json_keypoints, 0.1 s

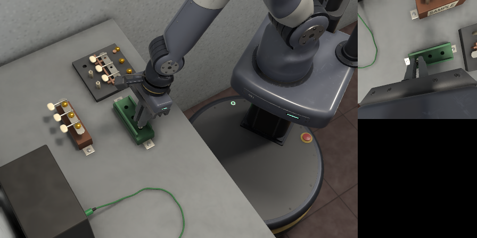R 388 -243 69, 28 -16 -95, -48 -88 0, 9. Camera 904 104 1116, -46 -22 -86, -48 88 4
{"arm": {"points": [354.1, -224.4, 183.0, 394.8, -230.2, 69.4, 380.8, -255.9, 69.4]}}

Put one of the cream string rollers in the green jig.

{"arm": {"points": [354.3, -224.4, 177.5, 394.8, -231.1, 63.9, 381.6, -255.3, 64.0]}}
